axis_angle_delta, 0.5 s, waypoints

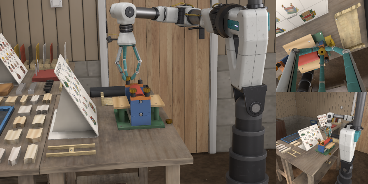R 414 -409 162, 0 0 -100, -80 -59 0, 23, tips 0 -18 199, 15 9 200, -16 9 200. Base. Camera 634 1594 588, -13 -96 -24, -99 14 -2

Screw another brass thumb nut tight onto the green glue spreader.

position: 0.0 0.0 0.2; rotation: 0.00 0.00 -1.00 80.0; gripper: 0.8; thumb: 0.0 1.0 -0.3; index: -1.4 -0.9 -0.5; middle: 1.2 -0.8 -0.4
base: 0.0 0.0 0.0
